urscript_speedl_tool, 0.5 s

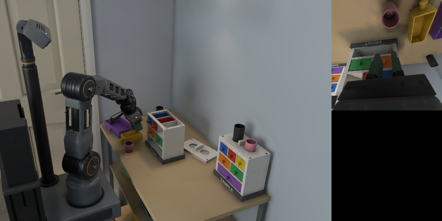R -126 729 1358, 29 94 17, -51 0 86, 24. Base. Camera 870, 1 42 91, 100 -2 0

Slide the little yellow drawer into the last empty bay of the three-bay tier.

speedl(in_tool([0.064, 0.143, 0.056, -0.06, -0.18, -0.16]), a=5)
rq_move(191)
set_base([0.000, 0.000, 0.000])
